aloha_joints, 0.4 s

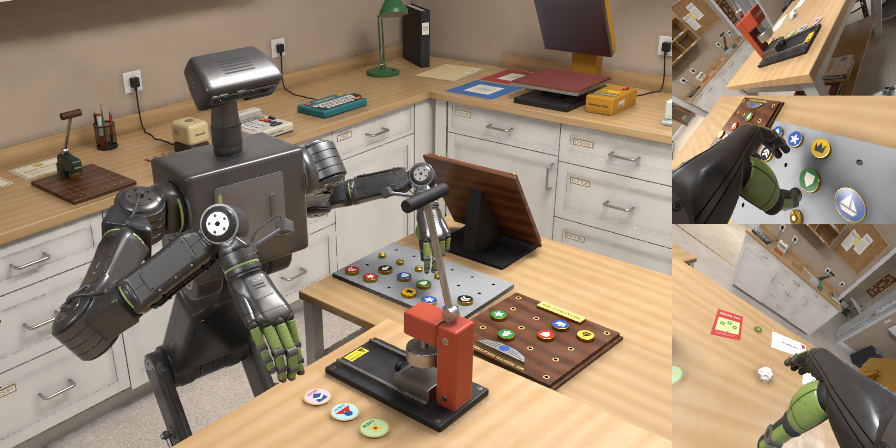R joints 71 43 -45 112 -125 103 -131, 504 -204 1115, 0 0 -100, 100 0 0, 96, tips 15 -12 123, 21 106 124, 4 106 125, -13 107 122, -28 104 102. L joints -52 20 76 112 92 -92 -70, 83 508 887, 0 0 -100, -89 46 1, 51, tips 15 -14 124, 24 -80 126, 6 -80 126, -10 -40 66, -21 -39 59. Torso joints 451. Base. Camera 1467 -764 1822, -75 53 -40, 59 80 -4
[-0.907, 0.353, 1.323, 1.959, 1.608, -1.600, -1.218, 0.53, 0.015, -0.014, 0.124, 0.024, -0.080, 0.126, 0.006, -0.080, 0.126, -0.010, -0.040, 0.066, -0.021, -0.039, 0.059, 1.239, 0.751, -0.778, 1.959, -2.183, 1.804, -2.288, 1.00, 0.015, -0.012, 0.123, 0.021, 0.106, 0.124, 0.004, 0.106, 0.125, -0.013, 0.107, 0.122, -0.028, 0.104, 0.102, 0.451, 0.000, 0.000, 0.000]

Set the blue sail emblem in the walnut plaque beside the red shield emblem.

[-0.984, 0.223, 1.385, 1.894, 1.664, -1.669, -1.467, 0.53, 0.015, -0.014, 0.124, 0.024, -0.079, 0.126, 0.006, -0.080, 0.126, -0.010, -0.040, 0.066, -0.021, -0.039, 0.058, 1.239, 0.750, -0.779, 1.959, -2.184, 1.804, -2.288, 1.00, 0.015, -0.012, 0.123, 0.021, 0.106, 0.124, 0.004, 0.106, 0.125, -0.013, 0.107, 0.122, -0.028, 0.104, 0.102, 0.451, 0.000, 0.000, 0.000]
